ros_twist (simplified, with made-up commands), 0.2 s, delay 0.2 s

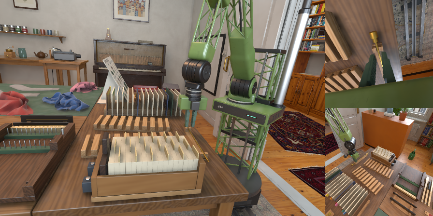R 662 61 34, 0 0 -100, -83 56 0, 16. Base. Camera 1241 492 346, -65 -69 -31, -74 67 7

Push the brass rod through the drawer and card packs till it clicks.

twist: {linear: {x: 0.015, y: 0.030, z: -0.028}, angular: {x: 0.00, y: 0.00, z: 0.00}}
gripper: {position: 0.016}
cmd_vel: {linear: {x: 0.000, y: 0.000}, angular: {z: 0.00}}
